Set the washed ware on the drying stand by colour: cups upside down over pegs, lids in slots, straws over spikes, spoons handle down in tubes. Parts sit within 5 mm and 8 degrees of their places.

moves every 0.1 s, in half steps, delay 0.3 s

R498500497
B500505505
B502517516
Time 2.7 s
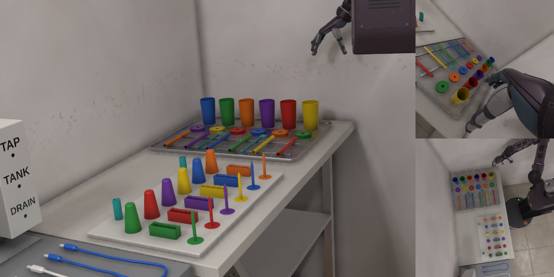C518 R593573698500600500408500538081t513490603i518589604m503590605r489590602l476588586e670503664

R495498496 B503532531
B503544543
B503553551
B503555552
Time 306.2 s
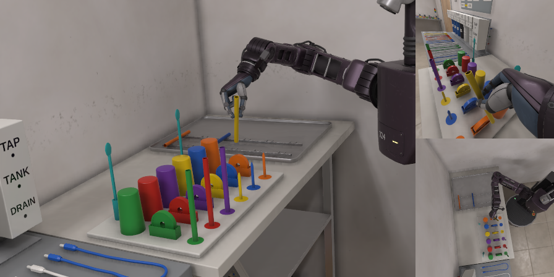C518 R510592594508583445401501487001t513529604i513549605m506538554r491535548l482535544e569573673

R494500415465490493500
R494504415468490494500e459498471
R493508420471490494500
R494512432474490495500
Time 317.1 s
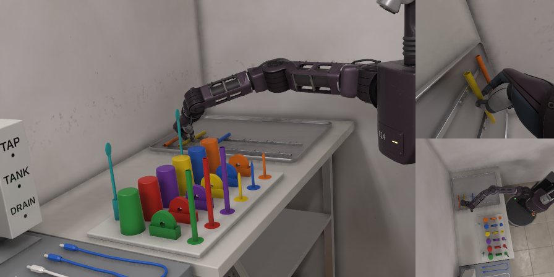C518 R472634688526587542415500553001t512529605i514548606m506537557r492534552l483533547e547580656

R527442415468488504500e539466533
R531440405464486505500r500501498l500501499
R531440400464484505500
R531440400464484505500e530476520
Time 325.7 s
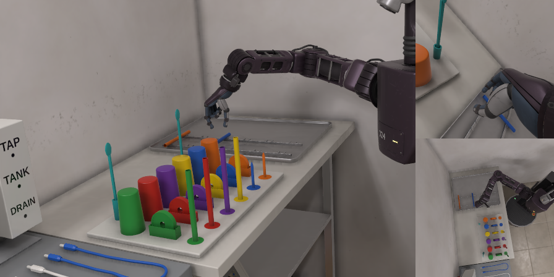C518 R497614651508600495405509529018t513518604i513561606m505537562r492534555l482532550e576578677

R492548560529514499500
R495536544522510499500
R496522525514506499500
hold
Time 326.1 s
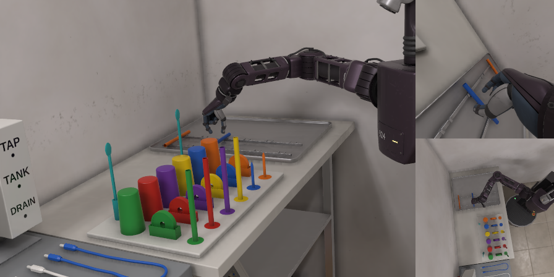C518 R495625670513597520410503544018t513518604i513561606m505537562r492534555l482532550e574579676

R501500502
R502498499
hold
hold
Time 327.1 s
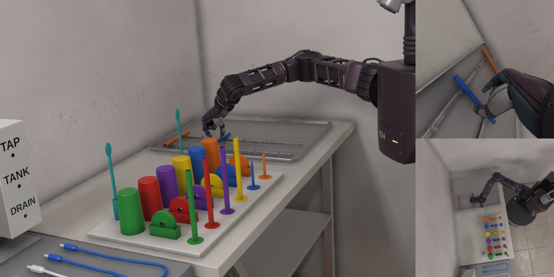C518 R495630675514595527412500547017t513519604i513560606m505537562r492534555l482532550e573580676

R500506497t500504500i501493500
Rt500504500i501493499
Rt500505500i501494499
Rt500503499i501494498
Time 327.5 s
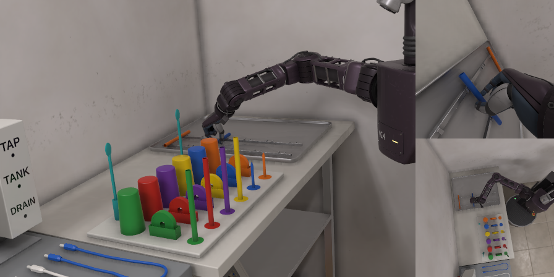C518 R494634675515595528412500547005t513526604i513550606m505537562r492534555l482532550e572580675

Rt501508497i502491496m500500497r500500498l500501498
Rl501500498
Ri501492497r500500497l501500498
Rm500500497l501500498
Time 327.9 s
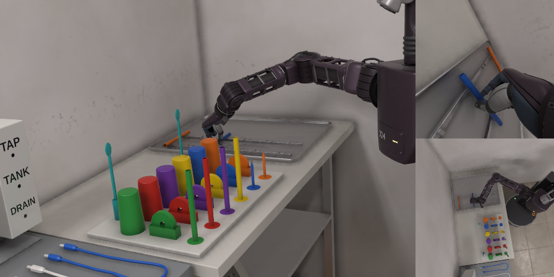C518 R494635675515595528412500547003t513527605i514547606m505537562r492534555l482532550e572580675

Rr500500498l500500498
R500496497
R503480490496498501500m501500497r500500498l500500498
R506462481488496501500
R511450464478492501500
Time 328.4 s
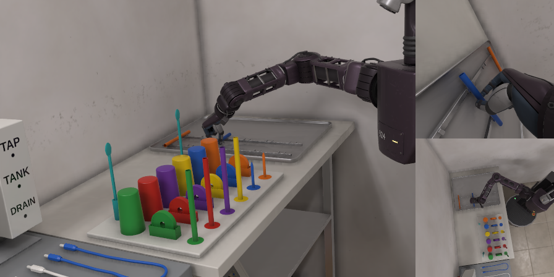C518 R494635675515595528412500547002t513527604i514547605m505537558r492534552l482533547e572580675

R513448448472490503500m500500499r500501498l500501499
R515448436465488503500
R517448432464486505500
R518450430462486503500
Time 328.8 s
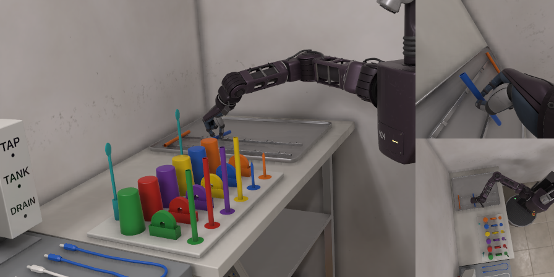C518 R496628670513597519410504543002t513527604i514547605m506537555r492534550l482533545e574580676

R518454430462486503500
R517458425462486503500
R517462425464486505500
R518464424462486503500
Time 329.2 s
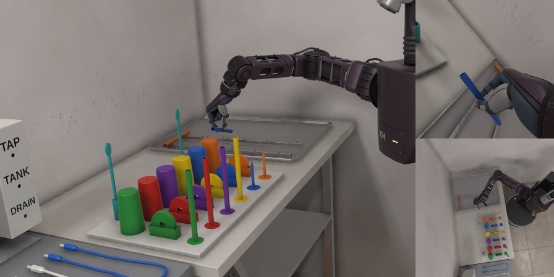C518 R499618656510599495406511533002t513527604i514547605m506537555r492535549l482534544e578580678

R518466424462486503500
R517466422462486503500
R517468422464486505500
R517470422462486503500
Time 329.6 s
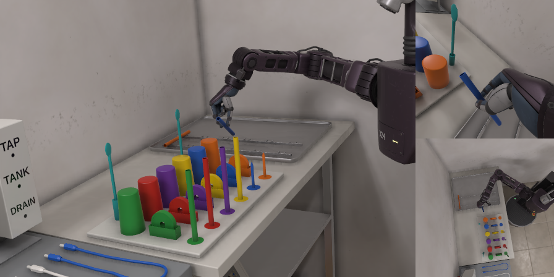C518 R502610641509595471403515521002t513527604i514547605m506537555r492535549l482534544e580580679

R517470422462486503500
R518470420462484503500
R518472420464484505500
R518474420464486505500
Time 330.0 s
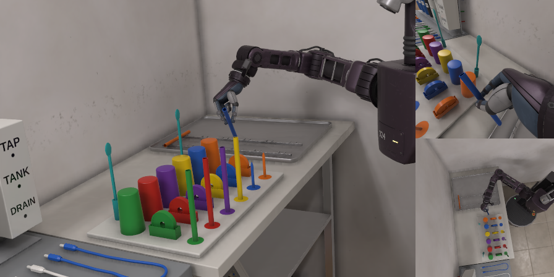C518 R506604625511586449402516507002t513527604i514547605m506537555r492535549l482534544e581580679

R518476420461486504500
R518478420461486504500
R516482418462486503500
R518486417462486503500
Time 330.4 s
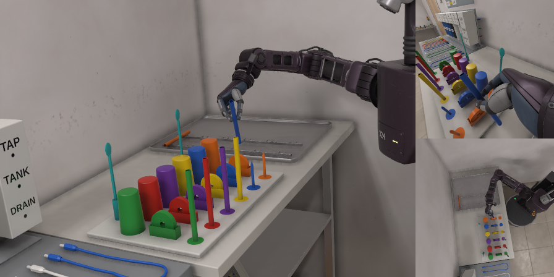C518 R509598609515571431401514493002t513527604i514547605m506537555r492535549l482534544e580579679

R518490417462486503500
R516494421465488503500
R515496426468488504500
R513498443475490503500
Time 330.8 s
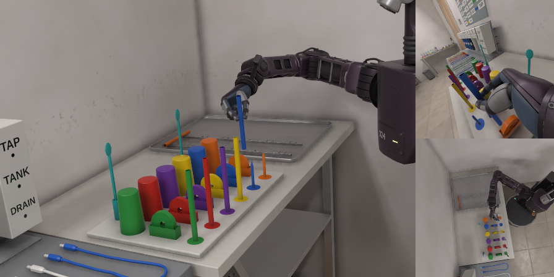C518 R513594592521551416402508480002t513527604i514547605m506537555r492535549l482534544e577580678

R509500458482494503500
R505500479
R503498490497500500500
hold
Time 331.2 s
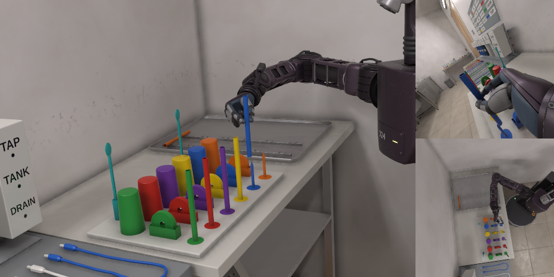C518 R516593578527533409404501472002t513527604i514547605m506537555r492535549l482534544e571581675

hold
hold
R503500498500498500500
R505500496502498499500
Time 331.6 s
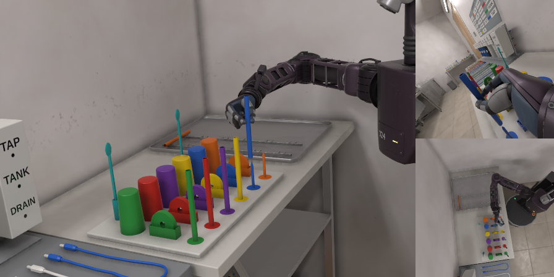C518 R516592577527532409404500472002t513527604i514547605m506537555r492535549l482534544e570581674

hold
R503500498
R502512499
R502524499
R500532497
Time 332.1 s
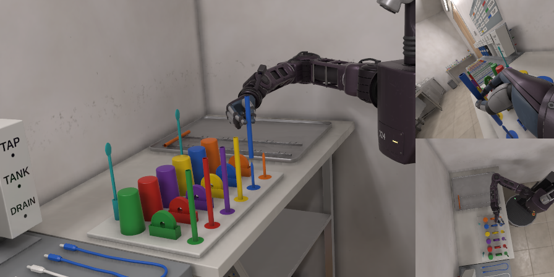C518 R517593577528532409404501471002t513527604i514547605m506537555r492535549l482534544e570581674

R500538497
R500546497
R502552499
R502554499
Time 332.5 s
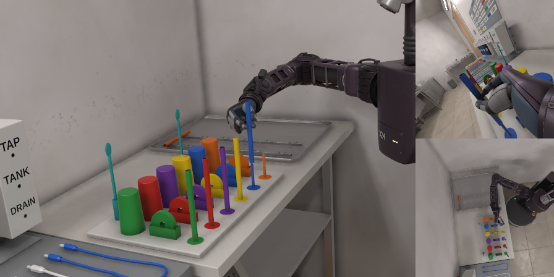C518 R517597577528532409404501471002t513527604i514547605m506537555r492535549l482534544e570582674

R500552497
R500544497
R500532497
R502516499
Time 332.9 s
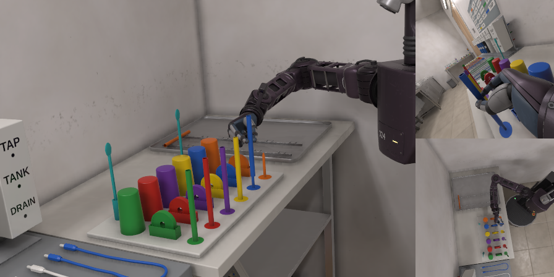C518 R517606577528532409404501471002t513527604i514547605m506537555r492535549l482534544e570585674

R502506499
hold
hold
Rt501506499i501494499r500501500l500501500
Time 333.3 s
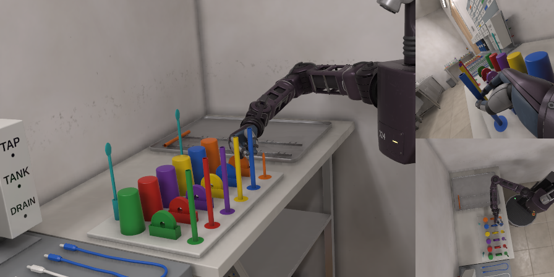C518 R517613577528532409404501471002t513527604i514547605m506537555r492535549l482534544e569589674

R500500497500502500500t500502500i500498500r500501500l500501500
Rt500499500i500501500r500499500l500499500
R500498500t500497499i500503499r500499500l500499500
R495490516503500500500t500495499i500505499
R489476533506500501500t499489500i499514499m500499503r500500503l500500502
R487448542513502500500t499493501i499511500m500498504l500500503
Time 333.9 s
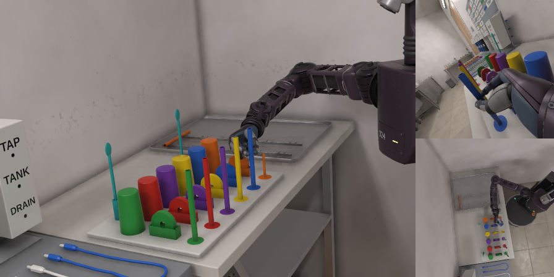C518 R517613577527532409404501472004t513526605i514548606m506537555r492535549l482534544e569589674

R485426544520506500500t499497500
R477436552530512500500t500501500i500501500m500501505r499500502
R469462563536516501500l500500501
R464486572537518500500r500500502l500500501
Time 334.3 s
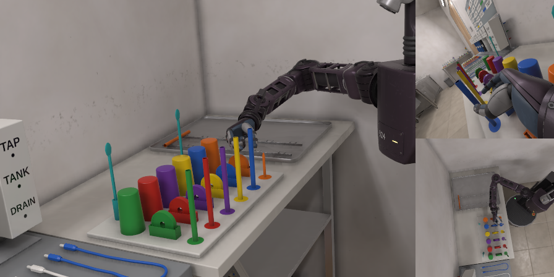C518 R515609583527536410404502472017t513518604i513559605m506536557r492534551l482533546e572586675

R463498575537516500500l500500501
R462508576537516500500r500500502l500500501
R461514579538516501500l500500501
R461516579538516501500
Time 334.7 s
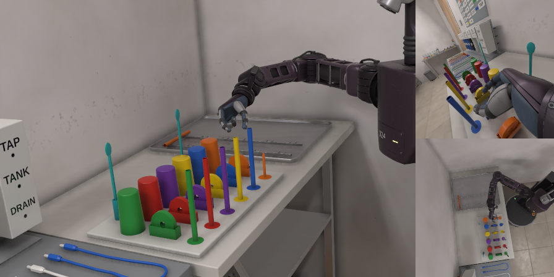C518 R509601596518555418402507483017t513519604i513560605m506537562r491534553l482533548e576581677

R460516577540516500500r500500501l501500501
R460518577539516499500
R460518577537516500500
R460518577538516501500l500499501
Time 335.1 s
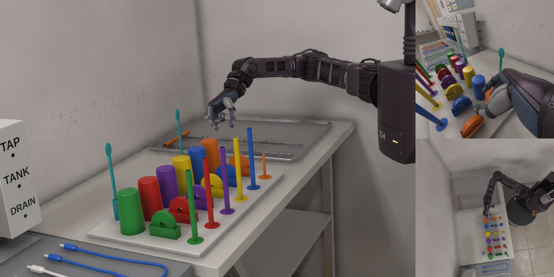C518 R501604612510574434401509495017t513519604i513560605m506537562r492534555l481533549e576580677

R460518577538516501500
R460518574540516500500
R459518575540516500500e479492488
R459520575538516501500e478490487
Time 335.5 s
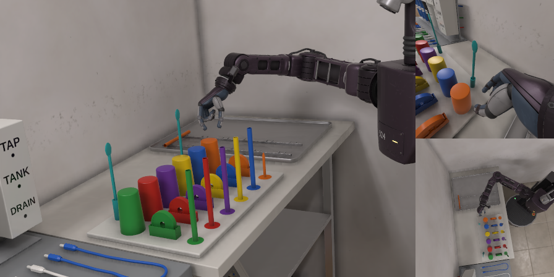C518 R492608629504589454401509509017t513519604i513560605m506537562r492534555l482533550e574580676

R460520577538514501500
R460522577540514500500
R459524575540516500500
R459526573538516501500
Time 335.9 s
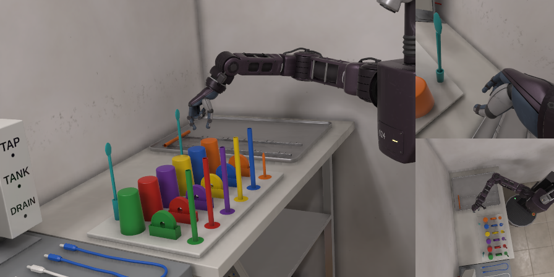C518 R484612645500598478403505522017t513519604i513560605m506537562r492534556l482532550e569579674

R460528574538516501500
R460528574538516501500
R459530573540514500500
R459532573540514500500
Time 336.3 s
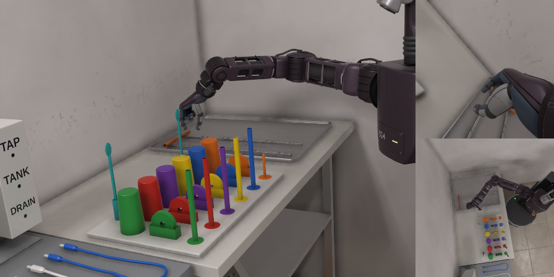C518 R475617662499600504405498532017t513519604i513560605m506537562r492534556l482532550e563579670

R459534573540514500500
R461534569538514501500
R464532562534514502500
R473524547527510503500
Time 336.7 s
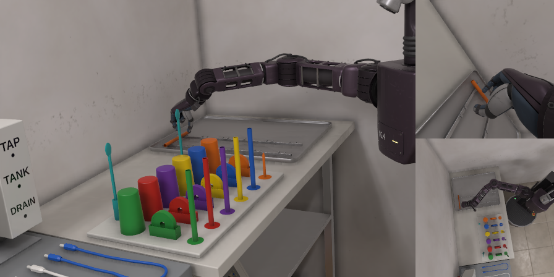C518 R467622678501595530409488541017t513519604i513560605m506537562r492534556l482532550e556580665

R481518531518506501500
R491510514511502502500
hold
hold
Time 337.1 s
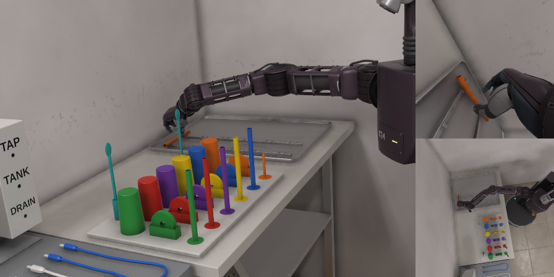C518 R460629692505586551414478546017t513519604i513560605m506537562r492534556l482532550e545586654

hold
hold
R504510499t500504500i500496500
R504520499
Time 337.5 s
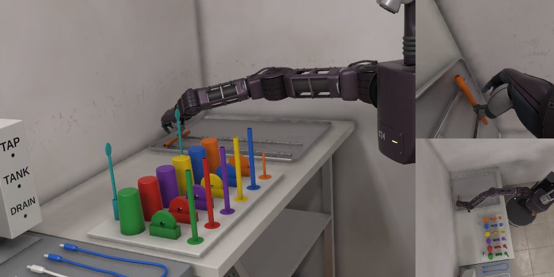C518 R459629694505584554414476545017t513519604i513560605m506537562r492534556l482532550e544587653

R504524499t500504500i500496500
R503520498t500504500i500496500e496504495
R502512499t500504500i500496500
R502504499i500496500
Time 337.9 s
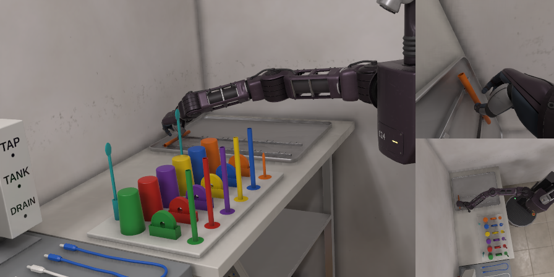C518 R459633694505584554414476545012t513522604i513557605m506537562r492534556l482532550e544588653

Rt500504500i500496500
Ri500496500
Rt500504500i500496500
Rt500504500i501495500
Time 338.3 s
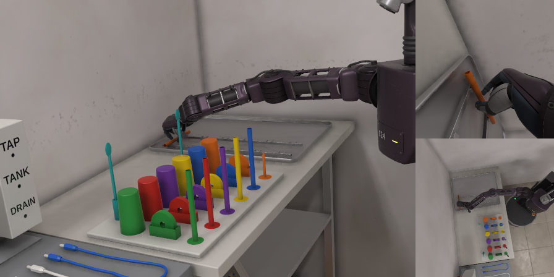C518 R459635694505584554414476545006t513526604i513552605m506537562r492534556l482532550e544588652

Rt500503499i500497499
Rt500507498i501493497m500500498r500500498l501500498
Rt501507497m500500497
Rt501508498i501492498r500500497l501500498
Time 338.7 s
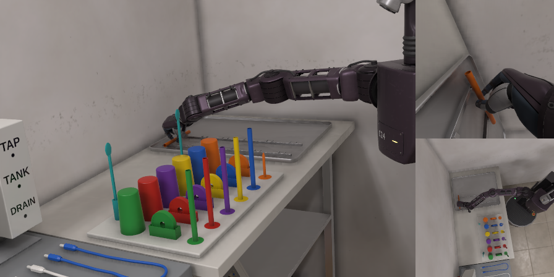C518 R459635694505584554414476545002t513528605i513550606m506537562r492534556l482532550e544588652

Rm500500497l501500498
R503496498r500500498
Rm500500497r500500498l500500498
hold
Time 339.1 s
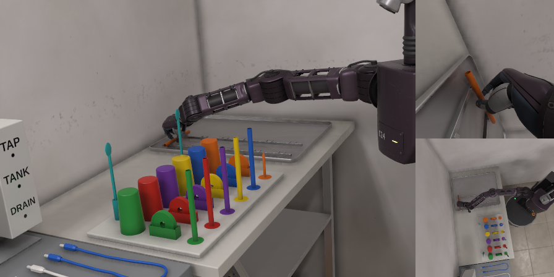C518 R459635694505584554414476545001t513529604i513549606m506537559r492534553l483532548e544588652

R504498499m500500497r500500498l500500498
hold
hold
R508480491496498498500r500501499l500501499
R514462482492496499500
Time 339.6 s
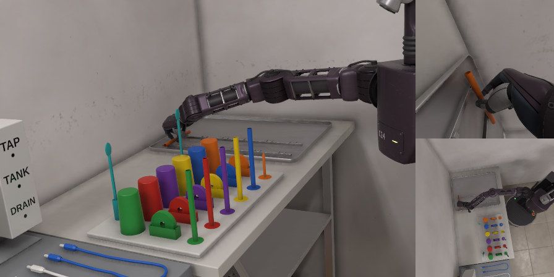C518 R459635694505584554414476545002t513529605i513549606m506537556r492534551l482533546e544588652

R527448465480492500500
R537448450473488500500r500501499l500501500
R546448438467484499500
R548448434466482498500
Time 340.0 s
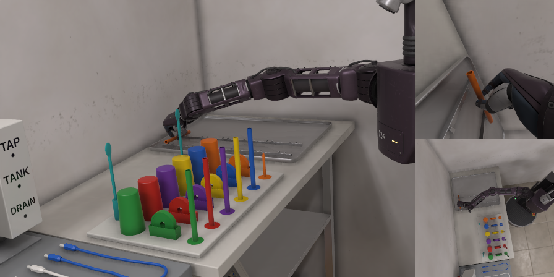C518 R461630691504586551413478544002t513529605i513549606m506537554r492535549l482533544e548584658

R549450431464482499500
R549452431464482499500
R549456429464482499500
R551460427463482497500
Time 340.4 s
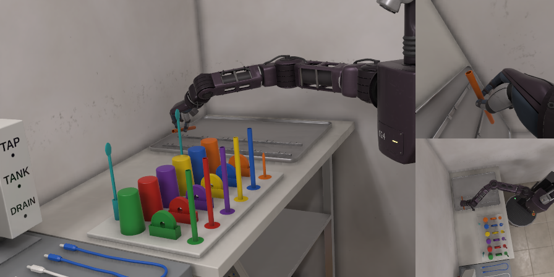C518 R469621679500595531409487539002t513529605i513549606m506537554r492535549l482534544e560580668

R551464427463484497500
R551466427462482499500
R551466427462482499500
R550468426464482499500
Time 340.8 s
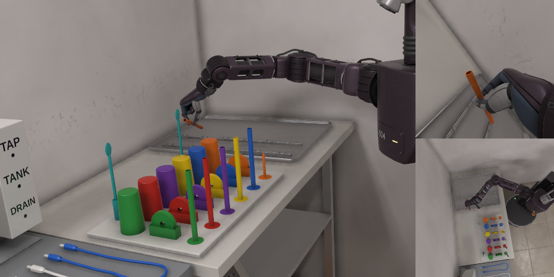C518 R479613665498600508404496529002t513529605i513549606m506537554r492535549l482534544e568579673

R551468425463482497500
R550470426463482497500
R550470426463482497500
R550472423463482497500
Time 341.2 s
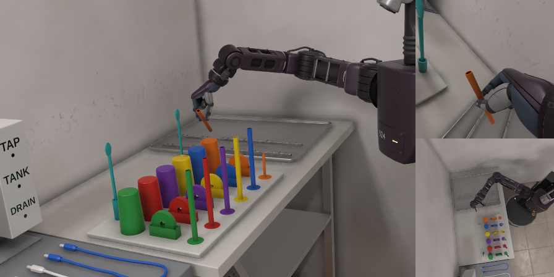C518 R489606650499599483402502518002t513529605i513549606m506537554r492535549l482534544e575579676

R550472423462484499500
R548474424462484499500
R550476426463482500500
R550478423464482499500
